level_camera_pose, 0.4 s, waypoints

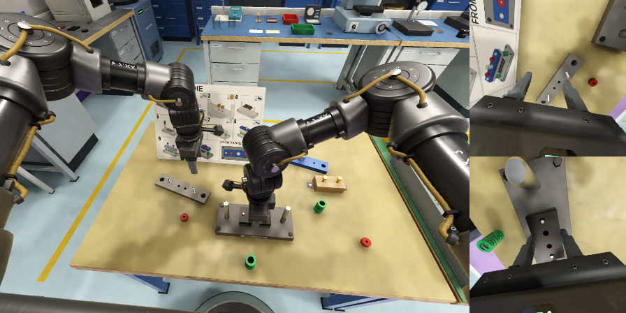R 63 576 262, 0 100 0, 7 0 100, 50. L -131 519 427, 0 100 0, -8 0 -100, 62. Base. Camera 631, 0 75 66, 100 0 0
R516644316500600500507500600050 L467630357500600500492500400062 B500500500

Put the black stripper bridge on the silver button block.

R516644316500600500507500600062
